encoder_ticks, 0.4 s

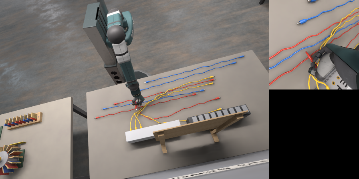R joints 78 61 103 1 -106, 135 -508 879, -48 -50 -72, 74 21 -64, 0, tips 18 36 107, 19 51 108, 7 45 63. Torso joints 817. Base. Camera 342 -909 2004, -17 43 -89, 98 1 -18
2930,2737,3216,2055,845,0,18,36,107,19,51,108,7,45,63,817,0,0,2048

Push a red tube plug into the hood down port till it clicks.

2913,2743,3189,2104,762,0,19,45,102,21,42,103,7,45,63,817,0,0,2048
